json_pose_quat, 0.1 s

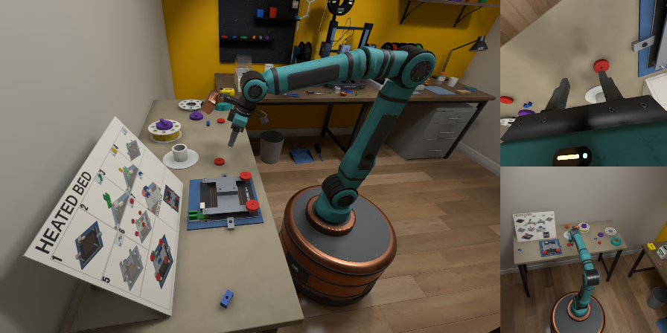R 580 133 90, 31 3 -95, -7 100 1, 55. Camera 424 906 563, 8 -79 -61, -99 -14 6
{"arm": {"position": [0.580, 0.133, 0.090], "rotation": [0.155, -0.032, 0.987, 0.011], "gripper": 0.055}}

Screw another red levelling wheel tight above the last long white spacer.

{"arm": {"position": [0.610, 0.056, 0.089], "rotation": [0.152, -0.015, 0.988, 0.003]}}
